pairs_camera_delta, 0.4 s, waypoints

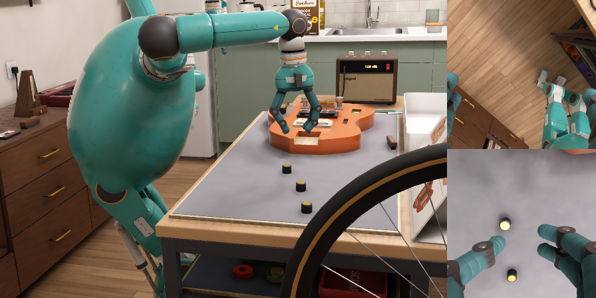R 172 -54 1344, 8 95 30, 99 -12 9, 34, tips 0 -26 146, 12 25 147, -12 25 147. L -34 -389 2219, 5 96 29, 50 23 -84, 126, tips 0 75 145, 12 -74 147, -12 -74 147. Base. Camera 1324, -4 -96 -29

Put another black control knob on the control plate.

R: position x=-5 y=+66 z=-136 rotation rx=-0.4 ry=+0.8 rz=+0.4 grip=+1 thumb thumb_x=+0 thumb_y=+0 thumb_z=+0 index index_x=+0 index_y=+0 index_z=+0 middle middle_x=+0 middle_y=+0 middle_z=+0 | L: position x=+0 y=+0 z=+0 rotation rx=+0.0 ry=+0.1 rz=+0.0 | base forward=+0 left=+0 turn_left=+0.0
